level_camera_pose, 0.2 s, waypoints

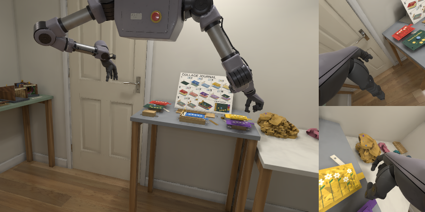R 603 320 1266, 0 100 0, 94 0 34, 21, tips 15 21 108, 23 71 109, 5 44 74, -11 40 66, -27 38 59. L -308 184 1402, 0 100 0, -26 0 -97, 96, tips 15 12 123, 26 -105 124, 5 -106 125, -16 -106 122, -40 -102 103. Base. Camera 400, 2 24 97, 100 -7 0
R651580566500600500594500534021t500500500i500500500m500500500r500500500l500500500 L423546600500600500474500403096t500500500i500500500m500500500r500500500l500500500 B500500500

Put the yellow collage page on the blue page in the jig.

R652582569500600501581499558021
